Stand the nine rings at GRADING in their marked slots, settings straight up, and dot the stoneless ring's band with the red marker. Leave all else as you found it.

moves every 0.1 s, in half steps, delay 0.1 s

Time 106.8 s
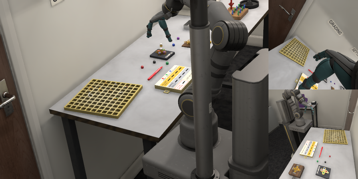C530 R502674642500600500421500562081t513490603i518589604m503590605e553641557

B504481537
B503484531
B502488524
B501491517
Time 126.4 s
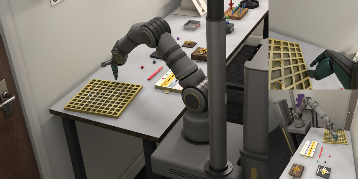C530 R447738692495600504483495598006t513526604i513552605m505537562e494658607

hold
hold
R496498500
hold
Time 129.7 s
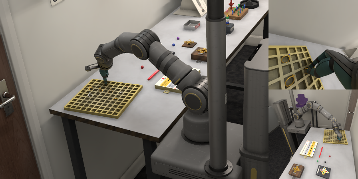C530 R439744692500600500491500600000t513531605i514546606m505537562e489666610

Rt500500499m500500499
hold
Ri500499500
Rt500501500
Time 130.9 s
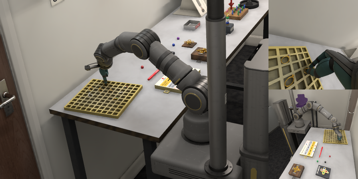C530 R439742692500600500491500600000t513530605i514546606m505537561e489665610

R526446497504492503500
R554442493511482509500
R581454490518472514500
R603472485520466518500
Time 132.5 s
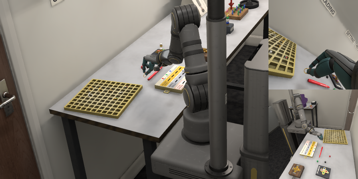C530 R485733686463590523446459574000t513530605i514546606m505537561e525644606

hold
hold
hold
hold
hold
R498500500
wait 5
R523502503504492498500
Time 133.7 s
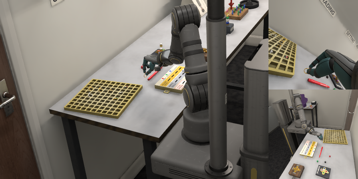C530 R485733686463590523446459573000t513530605i514546606m505537561e525644606

R549504502505482493500
R581508504509472489500
R603510503510464485500
R609512501510462485500
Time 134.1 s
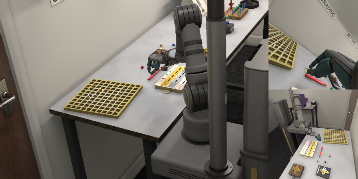C530 R494734687464591522436459565000t513530605i514546606m505537561e528645608

R603514499508464485500
R580518498507470489500
R556520499505478491500
R532516500
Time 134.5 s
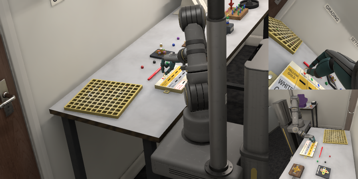C530 R508736687466592521424461552000t513530605i514546606m505537561e532648613

hold
hold
hold
hold
hold
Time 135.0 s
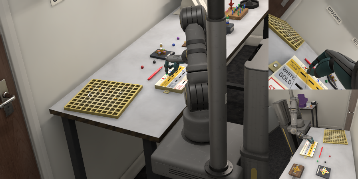C530 R510738687467592520422461549000t513530605i514546606m505537561e533649614

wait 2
R498504502498500498500
R498510502
R498512502498498498500
R500512502
R500510502
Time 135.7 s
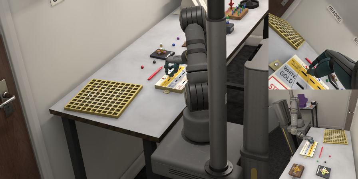C530 R510739687468593519422462549000t513530605i514546606m505537561e533649615

R500510502
R498512500
R498512500
hold
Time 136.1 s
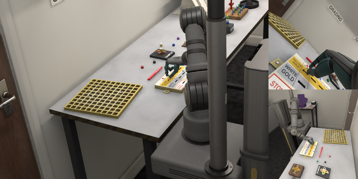C530 R510741687468593519421462549000t513530605i514546606m505537561e533650616

hold
R500502500
hold
hold
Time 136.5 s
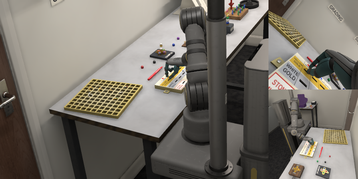C530 R510741687468593519421462549000t513530605i514546606m505537561e533651617

hold
hold
Rt500501500i500499500
Rt500499500i500501500
Rt500498500i500501500
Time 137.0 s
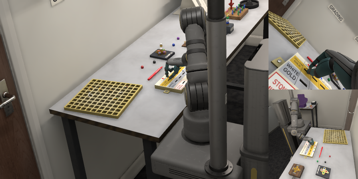C530 R510742687468593519421463549000t513530605i513546606m505537561e533651617

Rt500497500i500502500
Rt500497500i499503500
Rt500496500i499506500m500500501
Rt500498500
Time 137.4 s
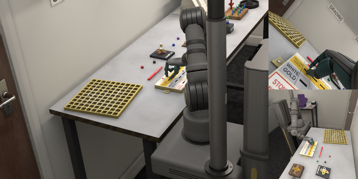C530 R510742687468593519421463549002t513528605i513548606m505537561e533651617

hold
hold
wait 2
R500484498498502500500
R496470497498504500500
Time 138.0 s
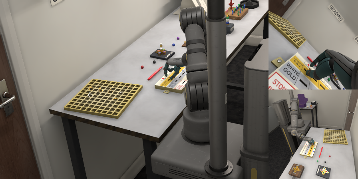C530 R510742687468593519421463549007t512526605i513553606m505537562e533651617

R471460493496514500500
R440460491492524499500
R410472489488534497500
R393484485485542494500
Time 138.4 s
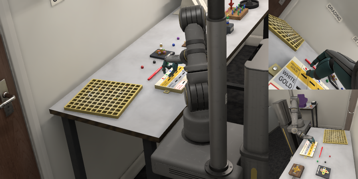C530 R507737686469593519424463554007t512526605i513553606m505537562e531647612

R385496482483544490500
R383502480482546488500
R383506480482546488500
R383508480482548488500
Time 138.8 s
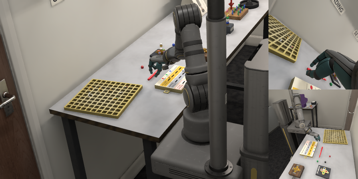C530 R492735684476596518437471572007t512526605i513553606m505537562e526643604

R385510480480548486500
R384510478480546486500
R384510478478546487500
R382508478480546488500
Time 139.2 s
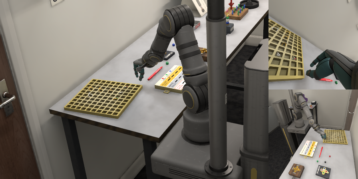C530 R475737681487598513455482587007t512526605i513553606m505537562e517642600

R381504480480546488500
R383504480484546488500
R393504483487540490500
R409504485489534491500
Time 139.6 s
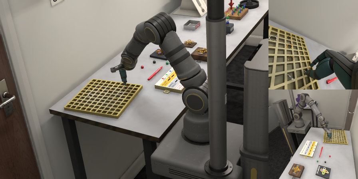C530 R458738678495600505476494597007t512526605i513553606m505537562e501647596

R438502489491524495500
hold
R488500497498506498500
hold
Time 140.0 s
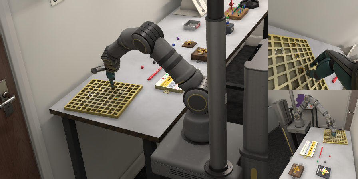C530 R447739676499600500491500600007t512526605i513553606m505537562e492653594

R500500500
hold
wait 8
R496508500
R492514499500498500500
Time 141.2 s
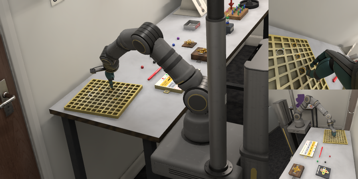C530 R447739676500600500492500600007t512526605i513553606m505537562e491653594

R490522499
R490524499
R492522501
R496518500
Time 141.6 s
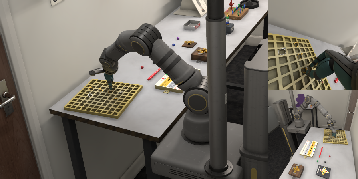C530 R445741675500600500491500600007t512526605i513553606m505537562e490655594

hold
hold
hold
hold
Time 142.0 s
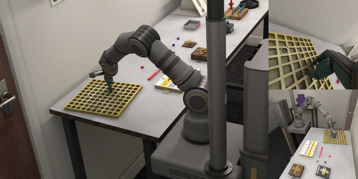C530 R445744675500600500491500600007t512526605i513553606m505537562e489656595

Rt500504500i500496500
Rt500507500i501493500
Ri501493500
Rt500506499i501493499
Rt500506499
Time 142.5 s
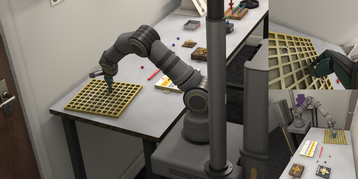C530 R445744675500600500491500600000t512531605i513547606m505537562e489656595

Rt500502499i500497499
Rm500500499
Rt501501499
hold
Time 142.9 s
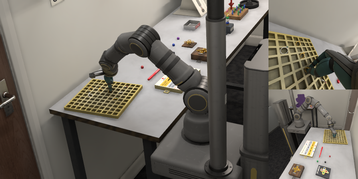C530 R445744675500600500491500600000t512532605i514546606m505537562e489656595

hold
R500492500
R500484500
R500470500
